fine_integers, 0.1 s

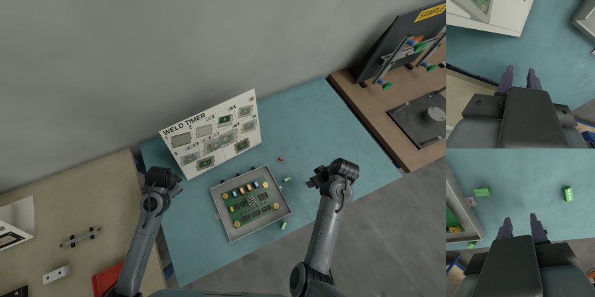R 378 -393 924, 0 0 -100, 48 -88 0, 40. L 330 209 937, 0 0 -100, -73 -68 0, 32. Base. Camera 216 2 1714, 36 1 -93, 3 -100 0
37802,-39281,92437,-30447,-7728,-56,3987,32972,20914,93671,-28754,12582,6,3167,0,0,0

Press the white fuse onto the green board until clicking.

39004,-42856,92417,-29692,-10205,-40,3987,32969,20906,93666,-28758,12582,16,3167,16,-8,3
